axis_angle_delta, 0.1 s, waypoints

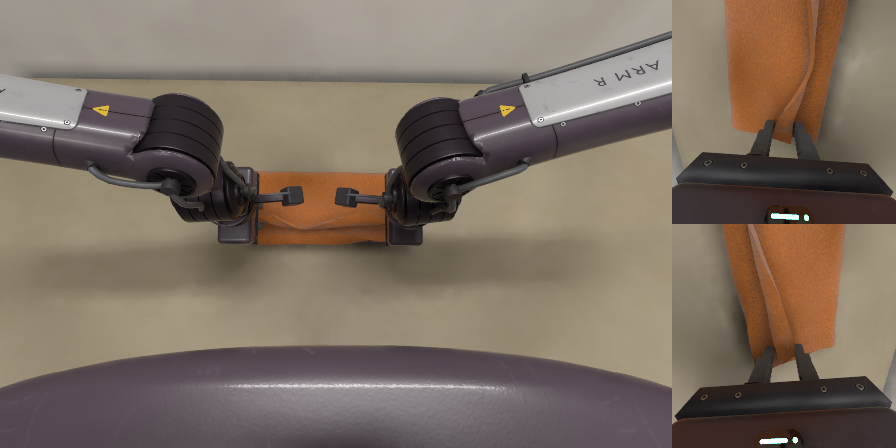R 418 -99 237, 41 0 -91, 91 0 41, 30. L 421 144 237, 41 -1 -91, -91 1 -41, 30. Base. Head 0 60. Camera 122 0 730, 49 0 -87, 0 -100 0

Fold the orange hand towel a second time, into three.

right position: 0.0 0.0 0.0; rotation: -0.18 0.86 -0.48 0.2; gripper: 3.2
left position: 0.0 0.0 0.1; rotation: 0.82 -0.56 0.15 0.3; gripper: 3.0
base: 0.0 0.0 0.0
head: -1.0 0.2
